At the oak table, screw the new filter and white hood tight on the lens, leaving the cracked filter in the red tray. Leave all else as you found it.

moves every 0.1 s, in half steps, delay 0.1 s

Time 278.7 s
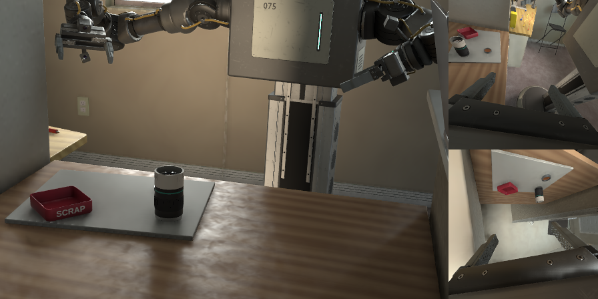C518 R420570645527535410594510532110e413571764 L575572608423552537542498591110e680563609

hold
R500494500 L500494500
R500480500e500482500 L500480500e500482500
R500466500e500464500 L500466500e500464500
R502460500e502456502 L500460500e502456502
R502468502e502466502 L502470500e500466502
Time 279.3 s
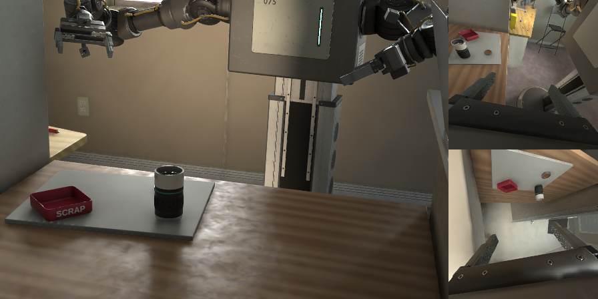C518 R420566645527535410594510532110e413567764 L575567608423552537542498591110e680559609

L502484500
L500496500
R498500498
hold
R500498500
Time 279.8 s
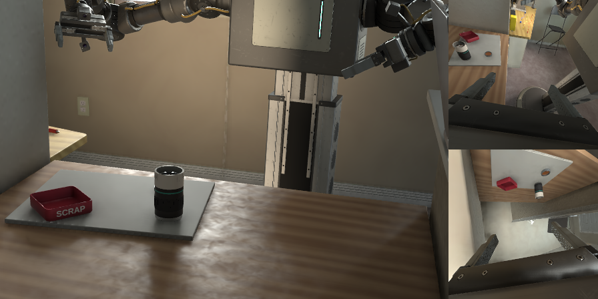C518 R420563645527535410594510532110e413563764 L575564608423552537542498591110e680555610

hold
B500500504
B500500517
B501500536
R504500498 L504500500 B501500552
R504498496 B501500561
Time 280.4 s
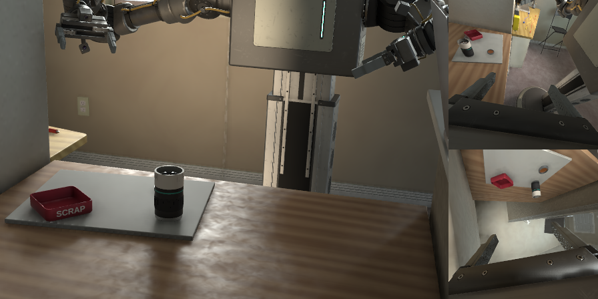C518 R425563636533535412592510539110e411563756 L582564609420552532536498593110e685555615

R504498496 B501500564
B501500559
B501500550
R498500502 B501500534
B500500517
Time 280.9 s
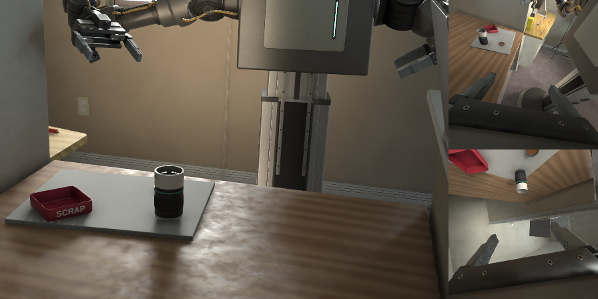C518 R444563609550535421582510556110e405563722 L603564615416551515517498599110e704555645

R496500502
R496500504 L496498500
hold
hold
hold
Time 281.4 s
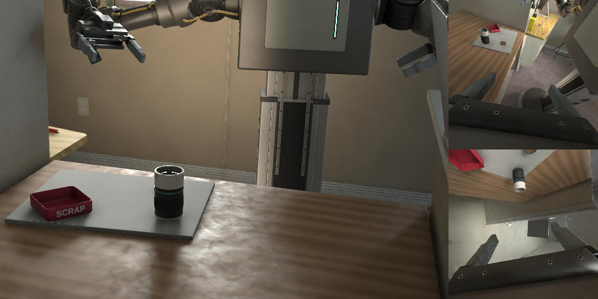C518 R446563606552535422580510559110e405563718 L606564617415552513514498599110e705555649

hold
hold
R504510498504504494500 L490500494500498500500
R508522496512508484500 L478502484500496502500
R518542492522514468500 L458504471498492504500
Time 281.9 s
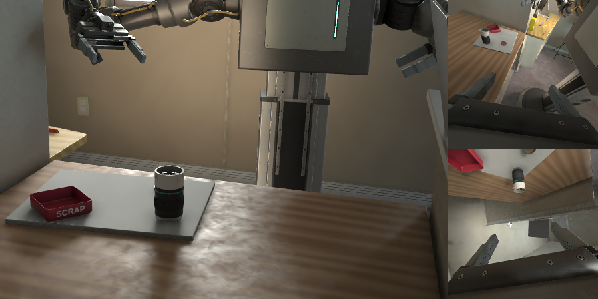C518 R447564606552535422582507557110e405563718 L605564616415552512513498599110e705555648

R524560486533522453500 L439506461498488506500
R534576479545530437500 L419508455498482508500
R538584473551536429500 L405510453496480510500
R542584467557540423500 L397512460496478510500
R541578463557540425500 L398516468496478510500
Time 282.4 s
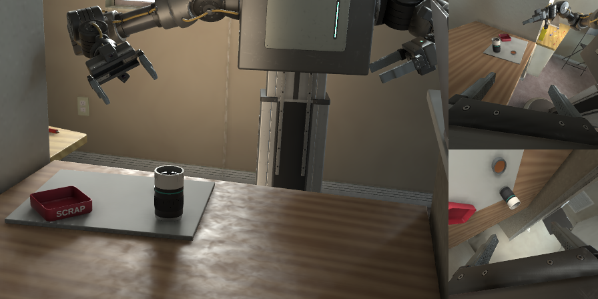C518 R455581601551537422582450530110e406567716 L586566606411546500500501600110e695563637

R539570461557540427500 L398518478496478510500
R539564459559542431472 L396522486496478512480
R539554453561544433500 L396524492496478510500
R537548449561546435500 L398526496496480510500
R537542445563550437500 L396530500496480510500
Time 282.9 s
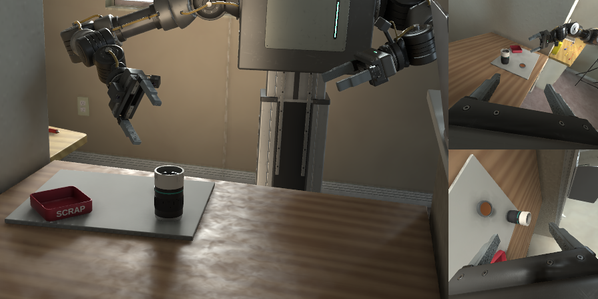C518 R465597591548545425536412470095e405569702 L561571601409538482482503598090e676576626

R535536443563552441500 L396536502498480510500
R535526441563556445500 L396540502498480510500
R535520441565558447500 L398544500496480510500
R531512440567562451500 L400548495496480510500
R529504442567564457500e546476361 L404552491496480508500
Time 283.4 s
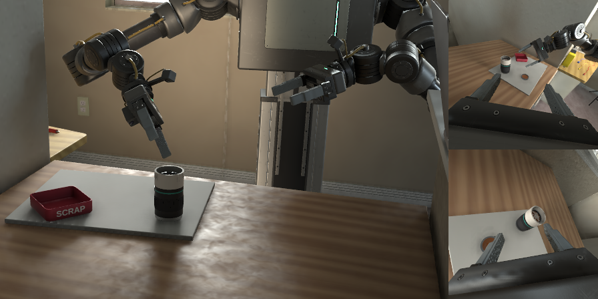C518 R473605576541562433470440426082e413579676 L535580601411530467466503594090e650595625

R525498446565568465500e538438363 L410554483498482508500
R519494452562568471500e534412375 L418554475498484508500
R513490456558570475500e536402387 L426556467498484506500
R511488462556570479500e542400397 L431554461496486506500
R509490466554572485500e551398405 L439554453496488506500
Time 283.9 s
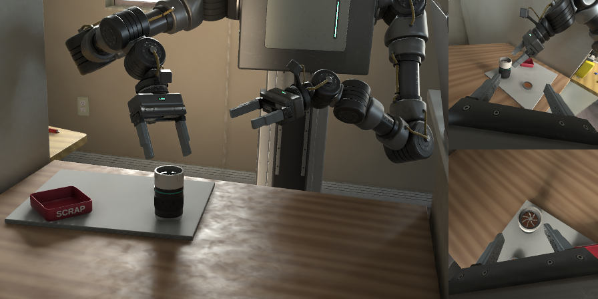C518 R478605563528584453419494442082e423565644 L513593595414524454453501588090e624616644

R508488470550574489500e559396413 L445552445498488506500
R506488474548580493500e565394423 L447554437498488504500e452494501
R502488482548584495500e573394431 L451552431498490504500e466478473
R500490486544588499500e583398437 L455550425498492504500e475466450
R498490488540588503500e591408445 L461550421498492504500e475460446
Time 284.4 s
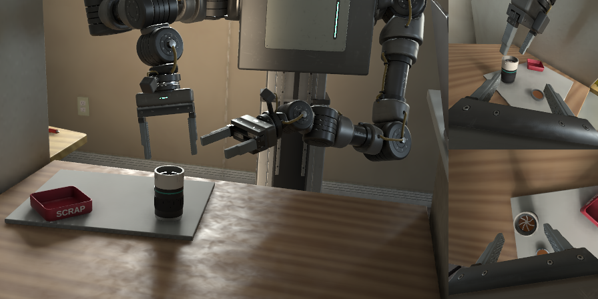C518 R480602557512597479401514509082e438540623 L499606581418520447446500584090e611617647

R496492492532578508500e589430455 L469542428498492502500e475460448
R496492496526566508500e581448465 L477534438498494502500e475464458
R496496500518546508500e562466477 L485522456
R498498500510526506500 L492514472
R500500500504512502500 L498506488500498500500
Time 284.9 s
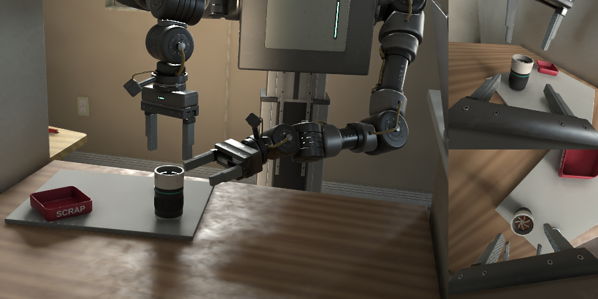C518 R479600555501600499422501562082e458523613 L492615566420517443442500582090e604608636

hold
L500500500
hold
hold
hold
L494502496
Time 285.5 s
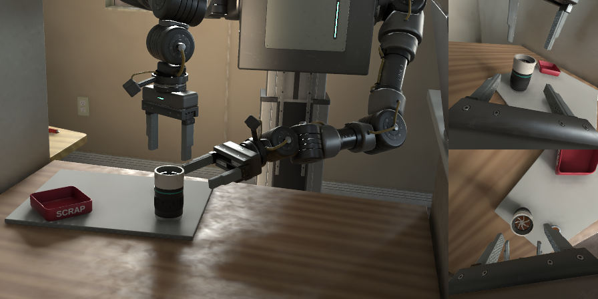C518 R479600555500600500424500564082e460523612 L492615565420518442442500581090e603608636

R500500502500500500486 L488504490
R500506500 L476510482e474478484
R500514500e504498500 L464514473500500500482e462466475
R500528498e506500498 L453520463e442452473
R500538498e504506498 L449520461e430444477
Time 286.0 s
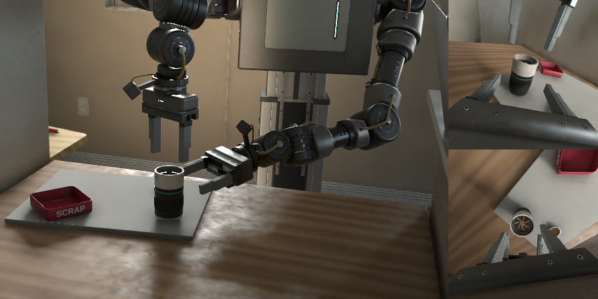C518 R479602555500600500424500564068e460523612 L486618561420517443442500581089e598604633

R500546498 L460516469e438452485
R500546498 L480508484
R500530498
hold
L502498500
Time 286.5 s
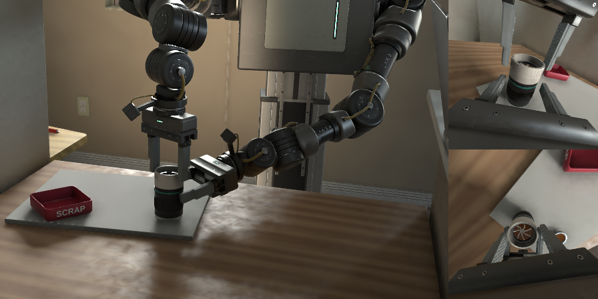C518 R479612555500600500424500564068e461527611 L480621556420517443442500581072e587595630

hold
hold
hold
Le506488488
Le508480480
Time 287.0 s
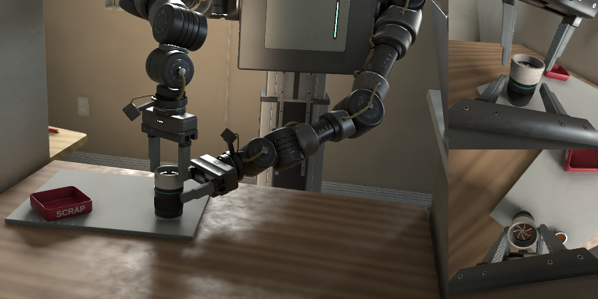C518 R479612555500600500424500564068e461527611 L479621556420518443442500581072e587595630

Le508476476
Le506478478
Le504478480
R500500500 L498502498500500498500
R500502500 L494504496502502496500
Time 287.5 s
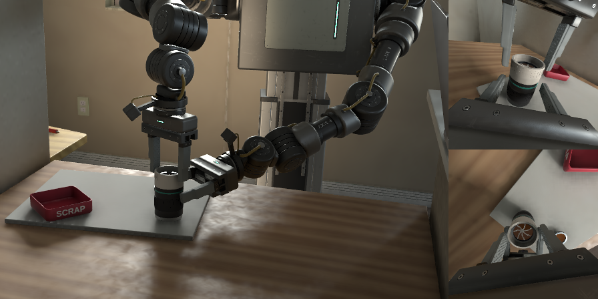C518 R479612555500600500424500564068e461527611 L480621556420518443442500581072e588590625

R500506500 L488506492506504492500
R500510500 L484510488508504488500
R500510500 L484510488508504488500
L490508492506504492500
R502502500 L496502496
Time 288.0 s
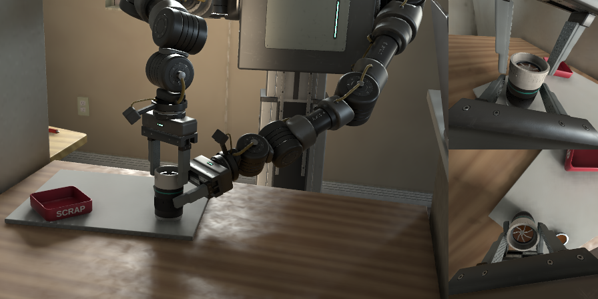C518 R479614555500600500424500564068e461528611 L476623553420526446444500583072e583584624

hold
L500500500
R500500500500500500484 L500500500500500500476
hold
hold
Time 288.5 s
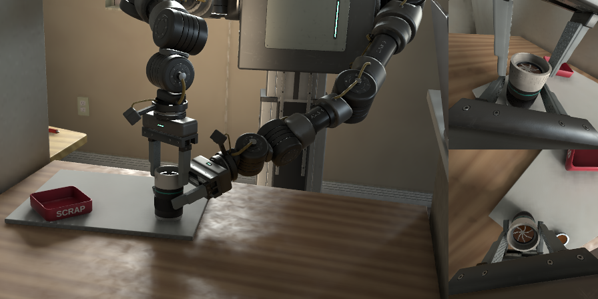C518 R479614555500600500424500564068e461528611 L476623553420527447445500583072e581583624

hold
hold
hold
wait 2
R500498500500476502500
R500498500500450502500
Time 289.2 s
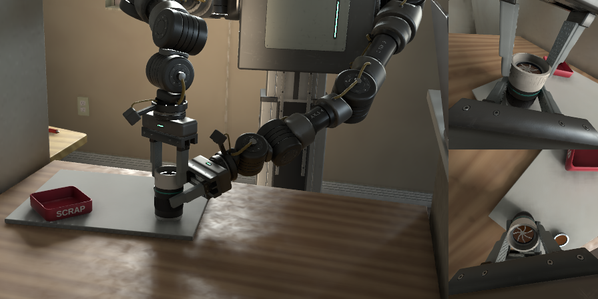C518 R479614555500600500424500564058e461528611 L476623553420527447445500583057e581583624

R500498500500418500500
R500498502500396500500e502476502
R500498502500384502500
R500498502500380502500
R500498500500382502500
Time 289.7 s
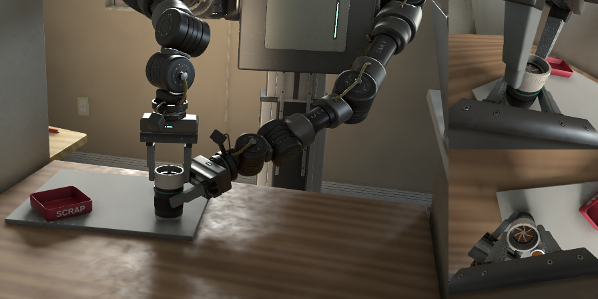C518 R479614555500600500400500500058e462524611 L476623553420527447445500583057e581583623

R498498500500382500500
R498498500500382500500e502494500
R498498500498382502500e498502500
R498498500498382502500e498502500
R498498500498380500500e498502500
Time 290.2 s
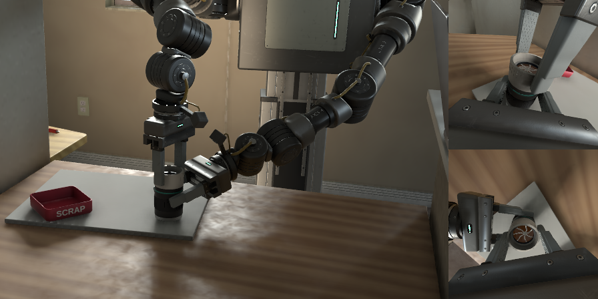C518 R479614555500600500457500410058e463522611 L476623553420527447445500583057e581583623

R498498500498382500500
R498498500498382500500e500496500
R498498498498380500500e500498500
R498498498498382500500e498502500
R498498498498382500500e498502500
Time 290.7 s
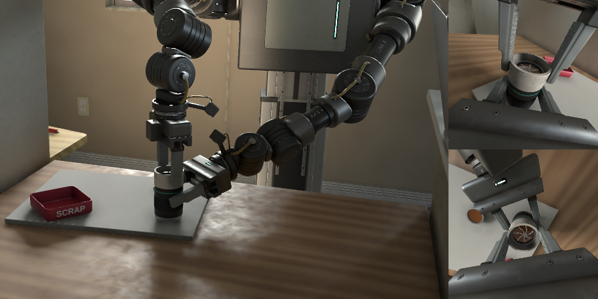C518 R479614555500600501555500417058e463521611 L476623553420528447445500583057e581583624

R500498498498382500500e498502500
R500498498498380500500e500498500
R500498498498382500500e500498500
R500498498498380500500e498502500
R500498498500382500500e494504502
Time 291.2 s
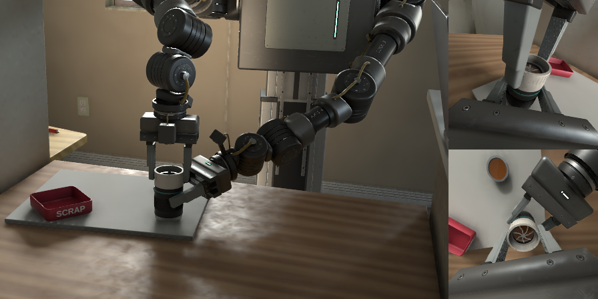C518 R479614555500600500600500503058e463521611 L476623553420528447445500583057e581583624

R500498498500382500500
R500498498500382498500e500500500
R502498498500380500500e498504500
R500498498500382500500
R500498500500382500500e502496500
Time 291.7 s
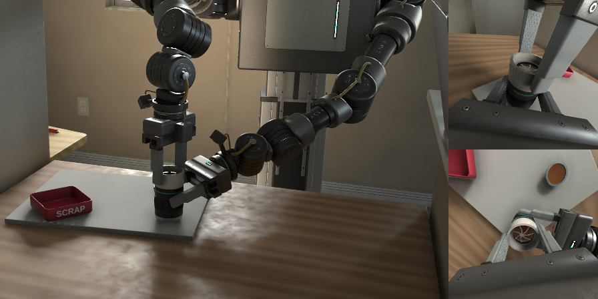C518 R479614555500600500549500587058e463522611 L476623553420527447445500583057e581583623

R500498500500386500500
R502498500500404500500
R502498500500426500510
R502498500500458500508
hold
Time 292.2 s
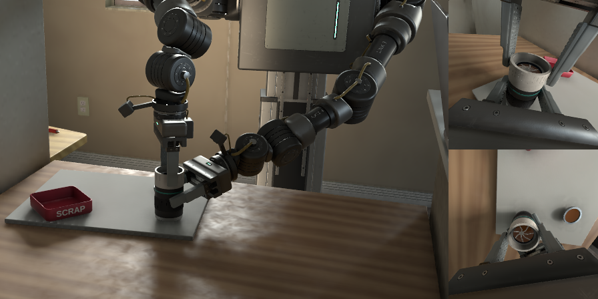C518 R479613555500600499470501596068e464519611 L476623553420527447445500583057e581583623

hold
R500500500500508500500
R500498502500544500500
R500498502500582500500
R500500500500606500500
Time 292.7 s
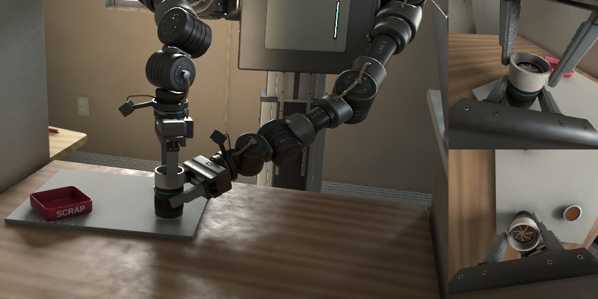C518 R479613555500600500485500599066e464519611 L476623553420527447445500583057e581583623

R500502500502612500500
R500500500502614500500
R500500502500612500500
R500498502498612500500
R500500502500610500500e498506500
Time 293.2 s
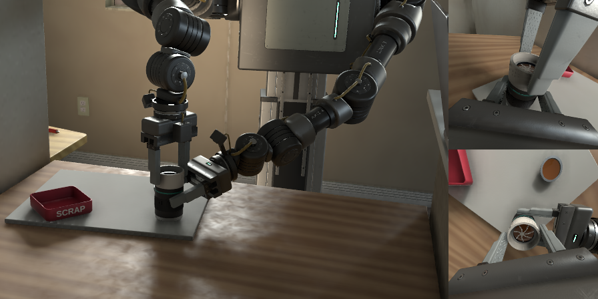C518 R479613554500600500566500575066e462525611 L476623553420527447445500583057e581583623

R500498500500610500500
R502498500500612500500e506500498
R500500500500612500500e500500500
R500500500500612500500e502492500
R500500500500610500500
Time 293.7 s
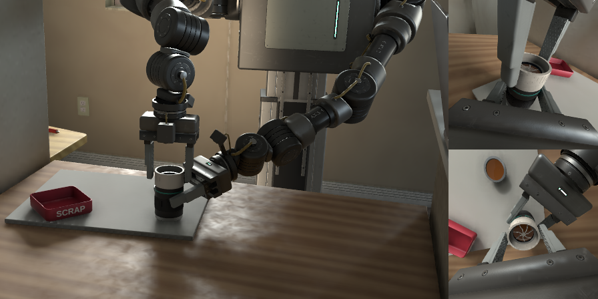C518 R479613555500600500598500479066e462526611 L476623553420527447445500583057e581583624

R500498500500612500500e500502500
R500500502500612500500e500500500
R500500502500612500500e500500500
R500500500500612500500e500500500
R500500500500612500500e502496500
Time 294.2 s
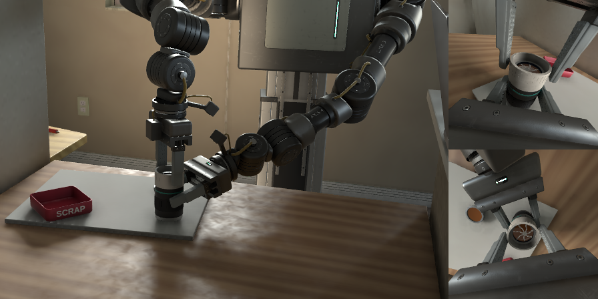C518 R479613555500600500547500412066e461526611 L476623553420527447445500583057e581583624

R500500500500612500500
R502498500500608500500e502494500
R500500502500592500500
R500498502500570500500
R500500500500540500500
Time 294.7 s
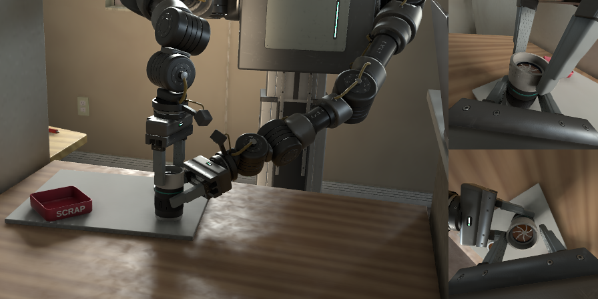C518 R479613555500600500454500411066e462526611 L476623553420527447445500583057e581583623

hold
hold
R500500502500500500486
R500500502
hold
